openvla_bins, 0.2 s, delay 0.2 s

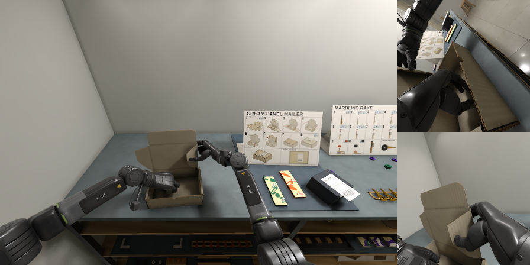R -36 95 698, -89 35 30, -15 -83 53, 33, tips 16 18 124, 24 71 125, 6 61 125, -10 41 65, -21 39 59. L -140 269 714, 2 56 83, -99 9 -4, 25, tips 15 -27 124, 24 -66 126, 6 -66 125, -10 -40 66, -22 -39 60. Base. Head 0 35. Camera 650, 0 -82 -57

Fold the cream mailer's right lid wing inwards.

127 128 130 128 128 128 46 128 130 128 128 126 128 127 126 127 128 128 127 128 128 127 128 128 128 128 128 128 86 128 128 128 128 128 127 128 128 128 128 128 128 128 128 128 128 128 128 128 128
